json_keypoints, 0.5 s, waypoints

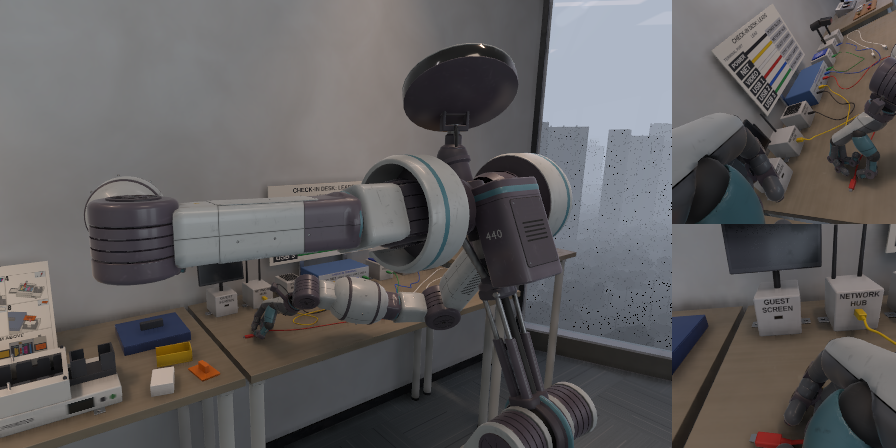R 672 267 809, 15 56 -81, 97 -25 0, 9, tips 24 37 133, 26 80 135, 8 54 93. L 595 492 1086, 14 -10 -98, -60 78 -17, 9, tips 24 -38 133, 26 -80 135, 9 -54 93. Base. Camera -566 791 1425, 81 -55 -18, -56 -83 0
{"right": {"points": [653.8, 199.8, 906.8, 657.5, 271.1, 809.3, 686.0, 263.6, 809.4], "thumb": [24.3, 37.3, 132.8], "index": [26.0, 79.8, 135.1], "middle": [8.5, 54.4, 93.0]}, "left": {"points": [577.8, 504.4, 1204.5, 586.3, 503.5, 1083.9, 603.8, 480.9, 1088.8], "thumb": [24.3, -37.6, 133.3], "index": [26.2, -79.6, 135.2], "middle": [8.8, -54.4, 92.8]}, "base": [0.0, 0.0, 0.000]}

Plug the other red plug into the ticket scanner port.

{"right": {"points": [654.3, 198.0, 904.1, 657.3, 269.7, 806.6, 687.9, 261.6, 806.8], "thumb": [24.3, 35.3, 132.8], "index": [26.0, 80.8, 135.1], "middle": [8.5, 54.5, 93.1]}, "left": {"points": [577.8, 504.8, 1204.3, 586.3, 503.8, 1083.8, 603.8, 481.1, 1088.7], "thumb": [24.4, -37.0, 133.5], "index": [25.7, -80.0, 135.0], "middle": [8.8, -54.4, 92.9]}, "base": [-0.2, 0.0, 0.000]}
